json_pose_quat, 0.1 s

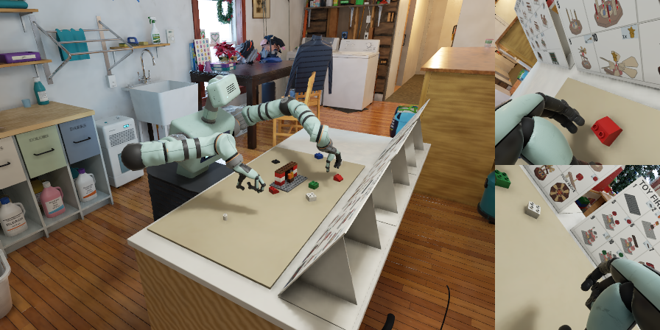R 539 -264 901, 0 0 -100, 98 19 0, 31, tips 13 9 91, 13 70 92, 5 36 62. L 695 146 872, 0 0 -100, -27 -96 0, 47, tips 12 -10 104, 20 -69 105, 6 -69 105. Base. Camera 1092 -1085 1459, -52 75 -41, 83 56 -2
{"right": {"position": [0.539, -0.264, 0.901], "rotation": [0.001, 0.635, 0.773, 0.001], "gripper": 0.031, "thumb": [0.013, 0.009, 0.091], "index": [0.013, 0.070, 0.092], "middle": [0.005, 0.036, 0.062]}, "left": {"position": [0.695, 0.146, 0.872], "rotation": [0.001, -0.990, 0.138, 0.002], "gripper": 0.047, "thumb": [0.012, -0.010, 0.104], "index": [0.020, -0.069, 0.105], "middle": [0.006, -0.069, 0.105]}, "base": [0.000, 0.000, 0.000]}

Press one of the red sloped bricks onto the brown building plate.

{"right": {"gripper": 0.032, "index": [0.013, 0.070, 0.091], "middle": [0.005, 0.037, 0.062]}, "left": {"position": [0.700, 0.143, 0.871], "rotation": [0.002, -0.996, 0.095, -0.002], "middle": [0.006, -0.070, 0.105]}}
